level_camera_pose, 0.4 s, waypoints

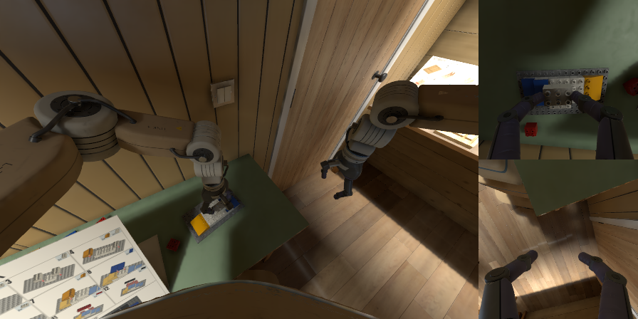R 316 472 302, 0 100 0, -15 0 99, 66, tips 0 -42 146, 0 41 146. L -74 539 257, 0 100 -1, -77 0 -64, 41, tips 0 28 146, 0 -29 146. Base. Head 0 48. Camera 623, 0 75 67, 100 0 0
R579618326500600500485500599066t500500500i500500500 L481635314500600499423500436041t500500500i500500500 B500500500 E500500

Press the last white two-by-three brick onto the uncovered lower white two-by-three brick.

L481635314500600500424500435026t500475491i500536485 E500501
